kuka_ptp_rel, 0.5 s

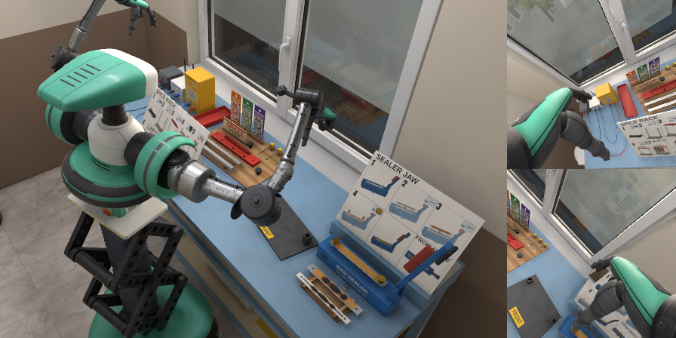R joints 89 90 -52 103 89 -86 13, 434 -456 459, 0 0 -100, 100 -1 0, 96, tips 15 -12 123, 24 105 124, 6 106 125, -10 40 67, -21 39 59. L joints 98 60 -42 91 74 -109 22, 478 354 561, 0 0 -100, -100 0 0, 96, tips 15 12 123, 24 -105 124, 6 -106 125, -10 -40 66, -21 -39 59. Torso joints 295. Base. Camera -627 -939 1317, 62 42 -66, 59 -81 4

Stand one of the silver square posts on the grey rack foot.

R: PTP_REL {A1 -1.65, A2 0.76, A3 -1.24, A4 2.76, A5 0.45, A6 3.66, A7 3.26}
R: GRIP(82.5)
R: SET_thumb({thumb_x 0.2, thumb_y 10.6, thumb_z 1.0})
R: SET_index({index_x 0.3, index_y -14.5, index_z 1.3})
R: SET_middle({middle_x 0.4, middle_y -11.4, middle_z 0.0})
L: PTP_REL {A1 -1.11, A2 1.44, A3 0.50, A4 1.26, A5 0.64, A6 0.53, A7 -0.03}
L: GRIP(82.4)
L: SET_thumb({thumb_x 0.1, thumb_y -10.6, thumb_z 1.0})
L: SET_index({index_x 0.3, index_y 14.4, index_z 1.3})
L: SET_middle({middle_x 0.4, middle_y 11.3, middle_z 0.0})
SET_base({forward -0.2, left -0.3, turn_left -0.01})
